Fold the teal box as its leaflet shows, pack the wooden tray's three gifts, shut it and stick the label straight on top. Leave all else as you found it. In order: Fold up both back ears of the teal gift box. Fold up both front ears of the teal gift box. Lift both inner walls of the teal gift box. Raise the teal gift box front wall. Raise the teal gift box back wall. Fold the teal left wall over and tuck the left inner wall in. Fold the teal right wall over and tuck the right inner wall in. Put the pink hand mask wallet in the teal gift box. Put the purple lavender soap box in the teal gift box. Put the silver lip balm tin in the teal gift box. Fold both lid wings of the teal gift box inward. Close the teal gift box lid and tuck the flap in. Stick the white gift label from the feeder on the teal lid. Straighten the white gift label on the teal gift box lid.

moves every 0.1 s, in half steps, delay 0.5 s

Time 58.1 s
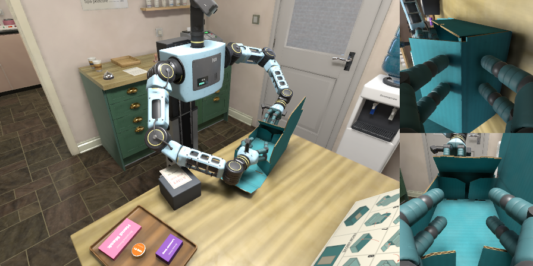C533 R563639436560505580580496440047t518468631i519532631m481532631r481468631e462620420 L587643482445543428525591534033t519523631i519474631m481472631r481523631e602587589

R481500509511500499500 L486526482540500469500t500503500i500495501m500498500r500503500
R484494506513500499500r500498499 L486534484542498470500i500495501
R489494503m500499499 L487538486542498470500i500495501m500497500r500502500e524502420
Rr500498499 L492542492542498468500t500499500i500498500m500499500r500499500
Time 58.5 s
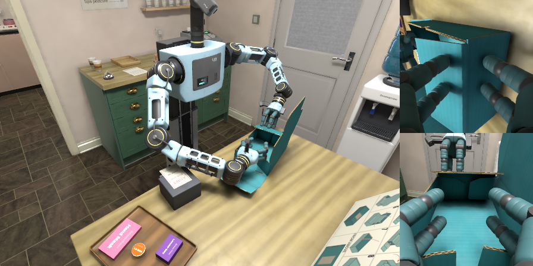C533 R563639436560505580580496440047t518468631i519532631m481532632r481467632e461620420 L584644479454565440539576552036t519526631i519474631m481472631r481526631e604584585

L495540495540500468500t500496499i500506499m500506499r500494499
L499534498540500469500t500493498i500512498m500511498r500490498
L500524500540500469500r500491498
R499502502r500501500 L499518502540500469500t500495499i500511498m500510498r500492498
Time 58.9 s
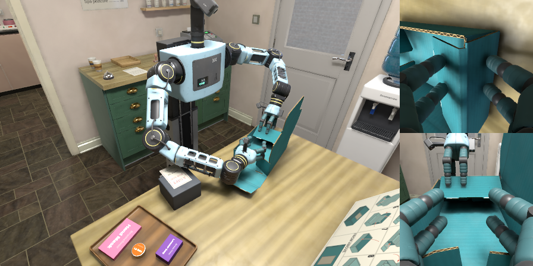C533 R561639437560502580580501440047t518468631i519532631m481532632r481468632e459620420 L583648477467584457551554567044t519529631i519469631m481470631r481529631e608585576

L501518502532500476500m500511499r500491498
Rr500501500 L503520505521500485500i500510499
L504520507
Rm500500501 Lt500495499
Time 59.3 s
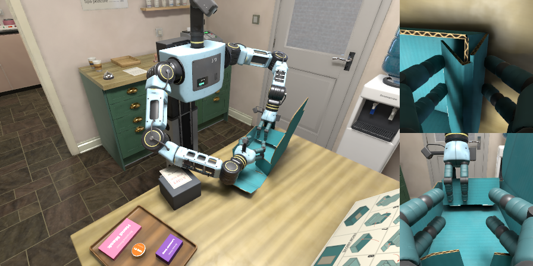C533 R561638437560501580580501440047t518468631i519532631m481532631r481467631e459620421 L582654476484596478558527577038t519525630i519471630m481471630r481525631e611585561

hold
Rm500501501
L506512510509500496500
L506498510515500492500
